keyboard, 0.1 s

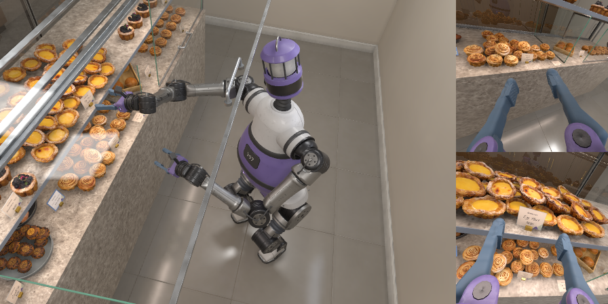R -459 1040 1127, -92 23 33, 34 0 94, 88. L -219 1230 976, -74 24 62, 48 -45 75, 50. Camera 1426, 4 77 64, 100 -6 0

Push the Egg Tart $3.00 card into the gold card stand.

R> d2 s1
